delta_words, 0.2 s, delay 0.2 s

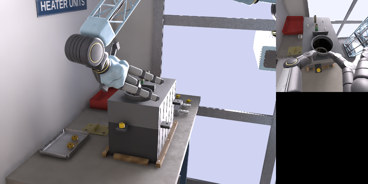R -34 347 976, 40 62 68, 88 -6 -47, 34, tips 0 -30 176, 30 125 157, 0 28 178, -30 125 157. Base. Camera 651, 1 35 94, 100 -2 0

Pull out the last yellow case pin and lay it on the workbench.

R left 30 down 77 near 42 tipaway 8 ccw 6 tipright 3t500500500i500499501m500500500r500500500 B500500500
